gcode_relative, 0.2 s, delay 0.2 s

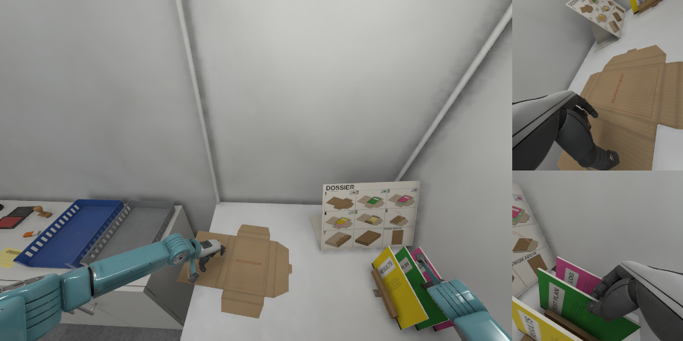R 310 -533 1000, 38 -1 -93, -3 -100 0, 0, tips 15 38 124, 20 52 124, 4 52 125. L 420 170 915, -6 5 -100, -75 66 7, 47, tips 15 -4 123, 15 -89 124, 6 -43 74. Base. Camera 100 1 1637, 77 1 -64, 1 -100 0

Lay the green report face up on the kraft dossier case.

T1 G91 G1 X-0.2 Y0.1 Z16.4
T1 M100 (thumb) -0.1 0.9 0.6
T1 M100 (middle) -0.5 -1.1 -0.7
T2 G91 G1 X0.0 Y0.0 Z0.0 A0.0 B0.0 C0.0 S47.4
